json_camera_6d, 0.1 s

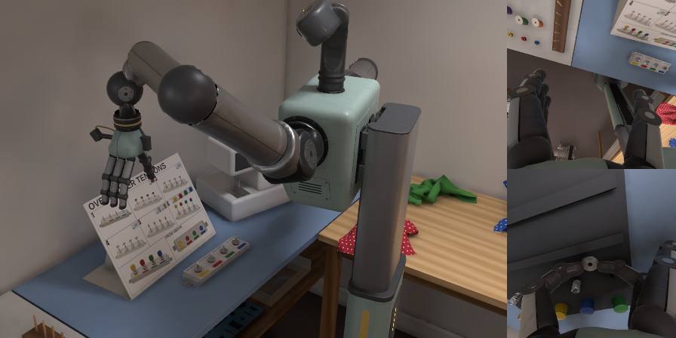R 248 35 2354, -2 90 43, -73 28 -62, 18, tips 0 -20 129, 23 100 132, 0 15 130, -23 100 132. L -278 40 1345, -2 90 43, 40 -39 83, 126, tips 0 76 145, 23 -74 147, 0 -74 147, -23 -74 147. Base. Camera 1047, 2 -90 -43
{"right": {"position": [0.248, 0.035, 2.354], "rotation": [0.682, 0.325, -0.655, -0.731, 0.283, -0.621], "gripper": 0.018, "thumb": [0.000, -0.020, 0.129], "index": [0.023, 0.100, 0.132], "middle": [0.000, 0.015, 0.130], "ring": [-0.023, 0.100, 0.132]}, "left": {"position": [-0.278, 0.040, 1.345], "rotation": [-0.917, -0.184, 0.353, 0.398, -0.387, 0.832], "gripper": 0.126, "thumb": [0.000, 0.076, 0.145], "index": [0.023, -0.074, 0.147], "middle": [0.000, -0.074, 0.147], "ring": [-0.023, -0.074, 0.147]}, "base": [0.000, 0.000, 0.000]}

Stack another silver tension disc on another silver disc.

{"right": {"position": [0.248, 0.034, 2.354], "rotation": [0.682, 0.325, -0.655, -0.731, 0.282, -0.622], "gripper": 0.003, "thumb": [0.000, -0.016, 0.128], "index": [0.023, 0.095, 0.136], "middle": [0.000, 0.011, 0.128], "ring": [-0.023, 0.095, 0.136]}, "left": {"position": [-0.278, 0.040, 1.345], "rotation": [-0.917, -0.184, 0.353, 0.398, -0.388, 0.831], "gripper": 0.126, "thumb": [0.000, 0.076, 0.145], "index": [0.023, -0.074, 0.147], "middle": [0.000, -0.074, 0.147], "ring": [-0.023, -0.074, 0.147]}, "base": [0.000, 0.000, 0.000]}
